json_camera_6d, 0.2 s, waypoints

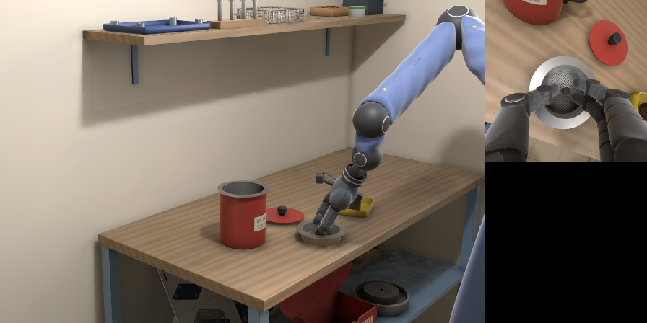R 217 176 1824, -36 73 59, 29 -51 81, 22, tips 0 -23 177, 15 21 178, -15 21 178. Base. Camera 708, 1 -96 -27
{"arm": {"position": [0.217, 0.176, 1.824], "rotation": [-0.888, -0.460, 0.024, 0.287, -0.511, 0.810], "gripper": 0.022, "thumb": [0.000, -0.023, 0.177], "index": [0.015, 0.021, 0.178], "middle": [-0.015, 0.021, 0.178]}, "base": [0.000, 0.000, 0.000]}

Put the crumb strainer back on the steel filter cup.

{"arm": {"position": [0.214, 0.184, 1.830], "rotation": [-0.887, -0.462, 0.023, 0.287, -0.510, 0.811], "gripper": 0.022, "thumb": [0.000, -0.023, 0.177], "index": [0.015, 0.022, 0.178], "middle": [-0.015, 0.021, 0.178]}, "base": [0.000, 0.000, 0.000]}
